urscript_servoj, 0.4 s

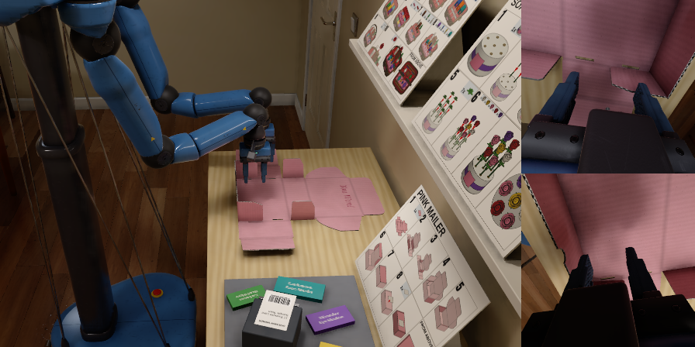R joints -29 14 88 0 -101 -62, 466 -6 97, 1 0 -100, 100 1 1, 46. L joints -12 11 91 0 -102 -78, 491 131 91, 0 0 -100, -100 0 0, 75. Torso joints 793. Base. Camera 363 -1470 1049, 7 84 -54, 100 -7 1
servoj([-0.4987, 0.2374, 1.5311, -0.0034, -1.7642, -1.0811]) # right
rq_move(130) # right
servoj([-0.2017, 0.1855, 1.5822, 0.0025, -1.7734, -1.3643]) # left
rq_move(53) # left
set_torso([0.793])
set_base([0.000, 0.000, 0.0000])

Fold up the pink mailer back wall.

servoj([-0.5369, 0.0941, 1.7156, -0.0002, -1.8123, -1.0363]) # right
rq_move(132) # right
servoj([-0.2024, 0.1760, 1.5807, 0.0017, -1.7568, -1.3632]) # left
rq_move(52) # left
set_base([0.000, 0.000, -0.0002])
